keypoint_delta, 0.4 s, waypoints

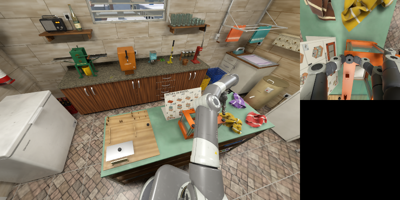R 581 696 606, 1 100 -2, 24 -2 -97, 18, tips 0 -24 175, 30 101 174, 0 18 177, -30 95 176. Base. Camera 935, 0 72 70, 100 0 0

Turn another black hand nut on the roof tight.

R500500499519500480473500516t500514495i500506496m500481492r500500500 B500500500
